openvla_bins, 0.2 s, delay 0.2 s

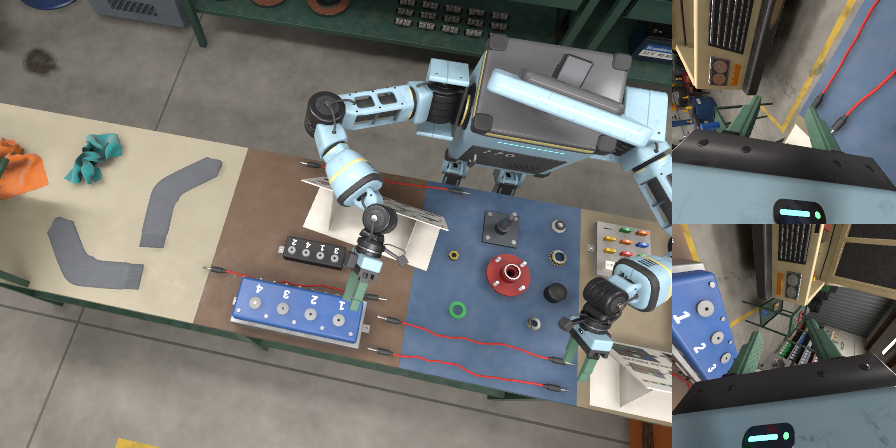R 36 184 1109, -33 94 10, 20 17 -97, 62. L 602 360 1160, -14 92 38, -2 -38 92, 62. Base. Camera 1410, -1 -36 -93

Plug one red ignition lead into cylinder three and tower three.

140 133 137 146 128 137 144 132 126 136 142 152 121 144 128 128 128
